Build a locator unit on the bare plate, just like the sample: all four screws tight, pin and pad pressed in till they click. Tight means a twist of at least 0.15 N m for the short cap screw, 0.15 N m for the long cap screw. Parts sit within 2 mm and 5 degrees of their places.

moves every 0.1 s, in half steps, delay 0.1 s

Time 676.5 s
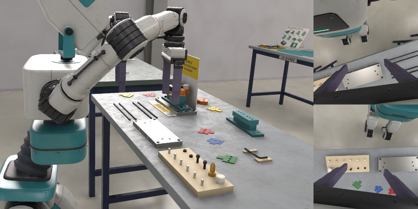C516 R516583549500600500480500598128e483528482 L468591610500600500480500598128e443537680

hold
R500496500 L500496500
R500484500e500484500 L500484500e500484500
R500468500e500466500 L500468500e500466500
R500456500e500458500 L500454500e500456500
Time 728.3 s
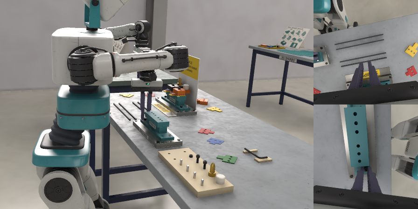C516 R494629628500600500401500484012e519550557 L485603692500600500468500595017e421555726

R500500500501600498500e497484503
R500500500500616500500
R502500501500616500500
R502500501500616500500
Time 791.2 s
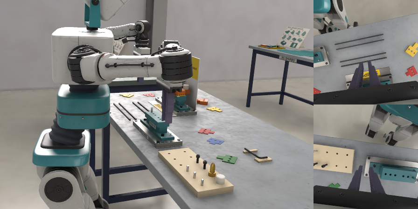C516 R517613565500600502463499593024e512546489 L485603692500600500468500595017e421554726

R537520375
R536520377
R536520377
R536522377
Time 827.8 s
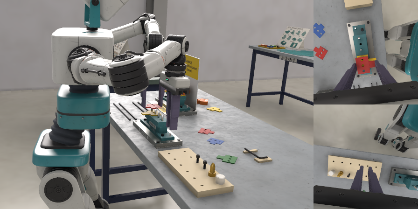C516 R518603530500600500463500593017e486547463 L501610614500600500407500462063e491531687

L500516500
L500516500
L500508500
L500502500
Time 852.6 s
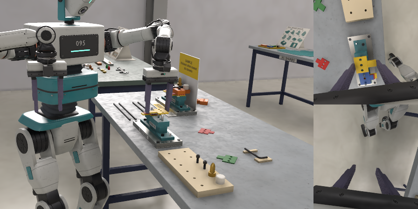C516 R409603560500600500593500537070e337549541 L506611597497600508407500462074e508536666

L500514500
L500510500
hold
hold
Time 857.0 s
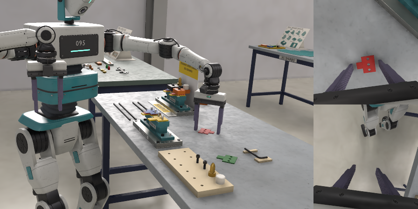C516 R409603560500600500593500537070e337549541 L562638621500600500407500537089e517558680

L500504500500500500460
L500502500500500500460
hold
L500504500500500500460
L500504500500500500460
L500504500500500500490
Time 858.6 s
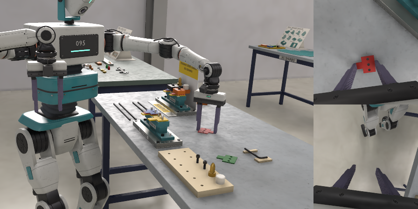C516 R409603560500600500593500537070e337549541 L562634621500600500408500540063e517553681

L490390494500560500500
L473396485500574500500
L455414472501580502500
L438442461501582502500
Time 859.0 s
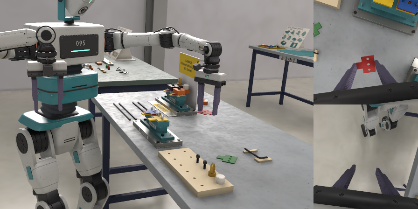C516 R409603560500600500593500537070e337549541 L558611619501600499438501578063e516543682

L428468455500582500500
L424486453500580500500
L424496453501580502500
L424500453501582502500
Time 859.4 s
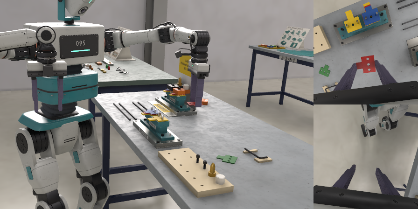C516 R409603560500600500593500537070e337549541 L541605609500600500496500600063e515540679

L424500453500582500500
L421500452500580500500
L418500451500580500500
L416500446501580502500e476494456
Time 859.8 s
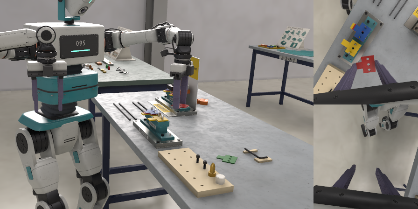C516 R409603560500600500593500537070e337549541 L524605598500600500556500583063e512541672

L413500445499578503500
L418500449498566501500
L427504454500552500500
L443508463500536500500
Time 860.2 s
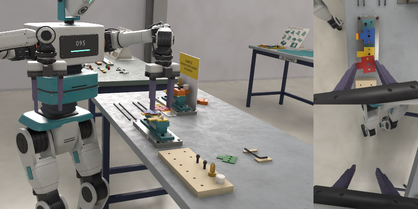C516 R409603560500600500593500537070e337549541 L505605587500600500591500541063e506540661

L459510475498524501500
L480506488498512501500
L494502497
hold
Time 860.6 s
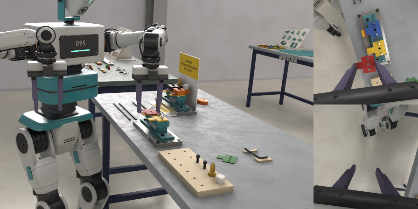C516 R409603560500600500593500537070e337549541 L498607582500600500597500526063e503541657

L500500500
B500500501
B500500511
B500500527
L504500503 B500500540
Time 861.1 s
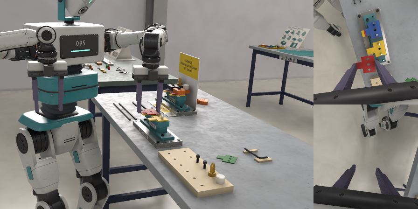C516 R411603561500600500592500540070e342549539 L499607585500600500596500528063e504541662

R503500501 B500500542
B500500531
L497500499 B500500513
R497500499 L497500497
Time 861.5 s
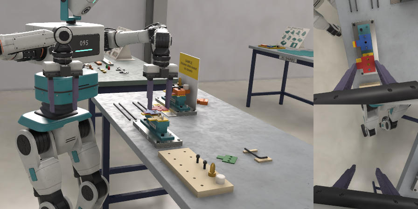C516 R423603563500600500587500549070e355549535 L508607597499600499592501539063e504541672

hold
hold
hold
L502512499
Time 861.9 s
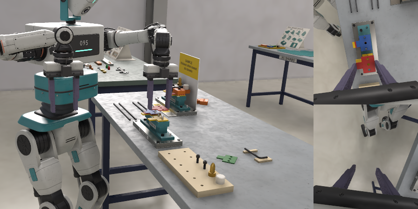C516 R423603563500600500587500549070e354549535 L508607597500600500592500538063e504541672

L502522499
L502522499
L500516500
L500516500
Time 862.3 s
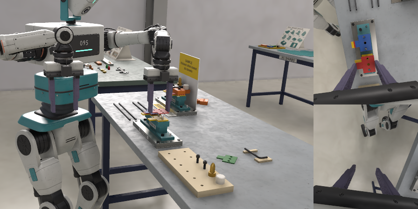C516 R423603563500600500587500549070e354549535 L508611596500600500592500538063e504544672

L500516500
hold
hold
hold
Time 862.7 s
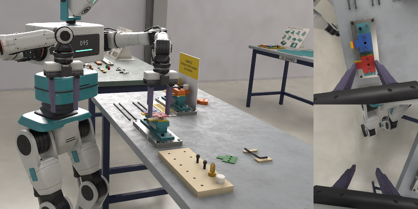C516 R423603563500600500587500549070e354549535 L508614596500600500592500538063e504545672

L500500500
hold
L500506500
L500518500
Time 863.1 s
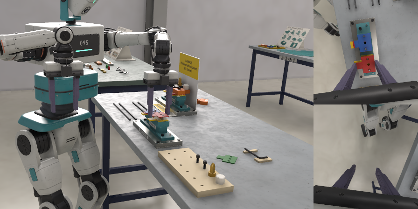C516 R423603563500600500587500549070e354549535 L508614596500600500592500538063e504545672

L500522500
L500512500
hold
hold
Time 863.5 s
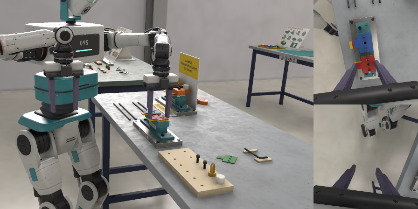C516 R423603563500600500587500549070e354549535 L508617596500600500592500538063e505546671

L500502500500500500512
hold
hold
hold
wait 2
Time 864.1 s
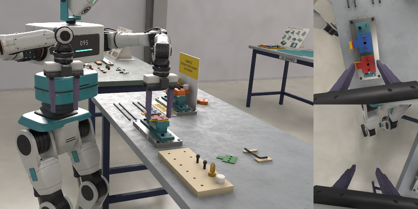C516 R423603563500600500587500549070e354549535 L508617596500600500592500538075e505546671

hold
hold
L501488502500500500525
L505460507
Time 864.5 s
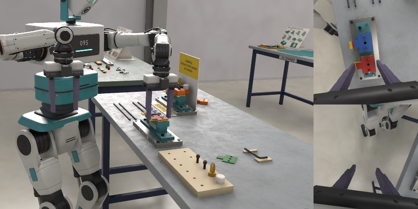C516 R423603563500600500587500549070e354549535 L508617596500600500592500538075e505546672

L524448523500492500500
L556466555500480500500
L577488582500470500500
L587496591500462500500
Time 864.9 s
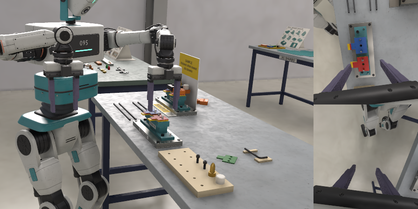C516 R422603563500600500587500549070e354549535 L517609605500600500588500548100e509542682

L587498591500458500500
L584500589503454501500
L584500589503450501500e511496560
L586500589500448500500
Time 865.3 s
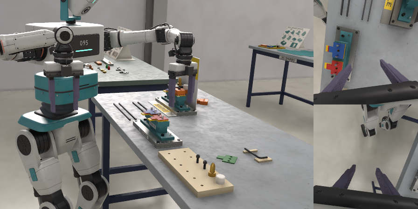C516 R423603563500600500587500549070e354549535 L536608625499600500567501574100e514542698

L586500589500446500500
L585502591502442499500
L584502589502440499500
L586500589502440499500
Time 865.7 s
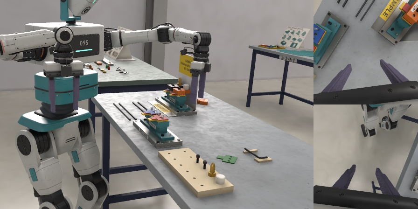C516 R423603563500600500587500549070e354549535 L555608645499600500529501596100e515544709

L586500589502440499500
L584502589502438499500
L580502593501438497500
L569500600501440497500
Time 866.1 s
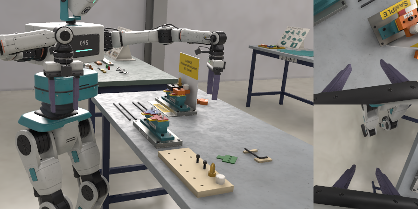C516 R423603563500600500587500549070e354549535 L575609665499600500481500598100e515545710

L551498609500440500500
L526500616502440499500
L500500620501442497500
L478498620501446497500e476490625
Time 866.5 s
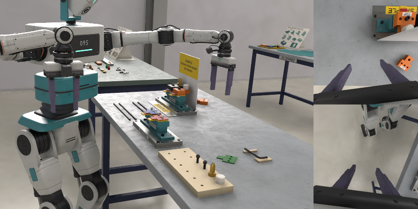C516 R423603563500600500587500549070e354549535 L584609690499600500439499579100e514546723

L464498617500448500500
L459500615500450500500
L459510615500454500500
L461526610501458502500
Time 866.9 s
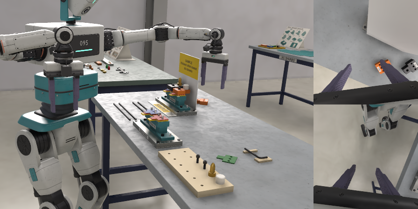C516 R423603563500600500587500549070e354549535 L576609717501600500413501549100e505547748

L467544590501464502500
L477562563501472502500
L486570536501480502500
L495562515500486500500
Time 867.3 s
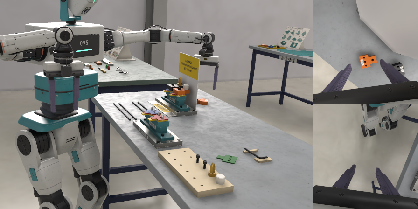C516 R422603563500600500587500549070e354549535 L570620735500600500403500525100e498552759

L500542504
L498518501500498500500
hold
hold
